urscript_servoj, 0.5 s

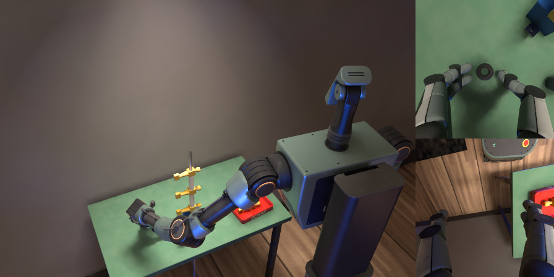R joints 0 -9 114 -10 -114 -94, 401 -201 153, 0 0 -100, 0 100 0, 126, tips 0 -75 146, 12 74 147, -12 74 147. L joints 6 41 56 69 -62 16, 457 520 28, 31 -27 -91, -66 -75 0, 44, tips 0 31 145, 12 -30 147, -12 -30 146. Torso joints 735. Base. Camera -681 652 1422, 74 -25 -62, -32 -95 0
servoj([-0.0019, -0.1631, 1.9933, -0.1785, -1.9856, -1.6437]) # right
rq_move(0) # right
set_thumb([0.000, -0.075, 0.146]) # right
set_index([0.012, 0.074, 0.147]) # right
set_middle([-0.012, 0.074, 0.147]) # right
servoj([0.0997, 0.7219, 0.9807, 1.2018, -1.0773, 0.2742]) # left
rq_move(166) # left
set_thumb([0.000, 0.031, 0.145]) # left
set_index([0.012, -0.030, 0.147]) # left
set_middle([-0.012, -0.030, 0.146]) # left
set_torso([0.735])
set_base([0.000, 0.000, 0.0000])

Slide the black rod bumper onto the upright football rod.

servoj([0.1155, 0.7064, 0.9584, 1.1860, -1.0713, 0.2647]) # left
rq_move(199) # left
set_thumb([0.000, 0.023, 0.145]) # left
set_index([0.012, -0.021, 0.147]) # left
set_middle([-0.012, -0.021, 0.146]) # left
set_base([0.000, 0.000, -0.0003])
